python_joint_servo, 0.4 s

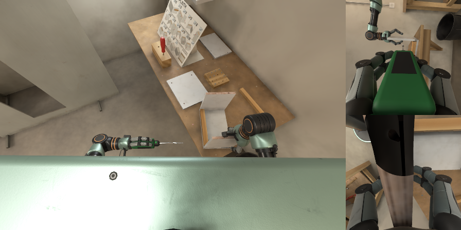R joints -23 15 129 15 -104 7, 287 -276 116, 0 0 -100, 100 5 0, 40, tips 0 -29 145, 12 28 146, -12 27 147. L joints -14 14 74 103 -94 -120, 278 110 101, 0 -100 -1, 0 1 -100, 35, tips 0 26 145, 12 -26 146, -12 -26 146. Torso joints 806. Base. Camera 112 1 786, 42 0 -91, 1 -100 0
right.servo_j([-0.405, 0.268, 2.248, 0.254, -1.818, 0.123])
right.gripper.move(0.040)
right.move_thumb(0.000, -0.029, 0.145)
right.move_index(0.012, 0.028, 0.146)
right.move_middle(-0.012, 0.027, 0.147)
left.servo_j([-0.253, 0.245, 1.286, 1.799, -1.637, -2.099])
left.gripper.move(0.035)
left.move_thumb(0.000, 0.026, 0.145)
left.move_index(0.012, -0.026, 0.146)
left.move_middle(-0.012, -0.026, 0.146)
torso.move(0.806)
base.move(0.000, 0.000, 0.000)

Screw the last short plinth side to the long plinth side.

right.servo_j([-0.407, 0.259, 2.227, 0.244, -1.797, 0.112])
right.move_index(0.012, 0.028, 0.147)
right.move_middle(-0.012, 0.028, 0.147)
left.servo_j([-0.255, 0.245, 1.291, 1.798, -1.635, -2.096])
left.gripper.move(0.020)
left.move_thumb(0.000, -0.016, 0.122)
left.move_index(0.012, 0.005, 0.134)
left.move_middle(-0.012, 0.011, 0.127)
